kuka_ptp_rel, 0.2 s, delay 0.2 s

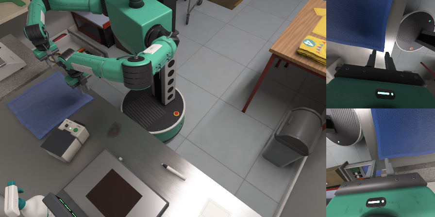R joints 95 43 -85 111 -84 97 -29, 532 -173 384, 0 -1 -100, 99 14 -1, 26. L joints 120 31 -114 114 -69 73 -8, 499 100 383, 0 -2 -100, -99 -14 0, 26. Torso joints 553. Base. Camera 659 889 1229, -37 -42 -83, -75 67 -1

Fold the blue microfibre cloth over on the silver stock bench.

R: PTP_REL {A1 -2.27, A2 0.66, A3 -1.11, A4 1.03, A5 -2.40, A6 -1.88, A7 0.67}
L: PTP_REL {A1 -2.05, A2 0.09, A3 -1.32, A4 1.62, A5 -3.07, A6 -2.05, A7 1.06}
